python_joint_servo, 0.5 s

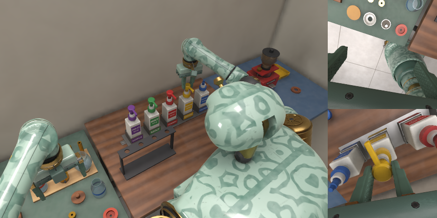R joints 77 35 -48 65 112 -136 -92, 603 -335 209, 1 0 -100, 31 95 1, 30. L joints 116 73 -88 120 152 -130 96, 388 339 328, 0 0 -100, -1 -100 0, 110. Torso joints 304. Base. Camera -65 345 993, 55 -44 -71, -61 -79 2
right.servo_j([1.348, 0.614, -0.840, 1.140, 1.960, -2.380, -1.598])
right.gripper.move(0.030)
left.servo_j([2.033, 1.276, -1.536, 2.103, 2.655, -2.277, 1.678])
left.gripper.move(0.110)
torso.move(0.304)
base.move(0.000, 0.000, 0.000)

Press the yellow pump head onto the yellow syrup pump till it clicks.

right.servo_j([1.367, 0.617, -0.849, 1.141, 1.989, -2.401, -1.578])
right.gripper.move(0.020)
left.servo_j([2.034, 1.277, -1.536, 2.103, 2.655, -2.278, 1.679])
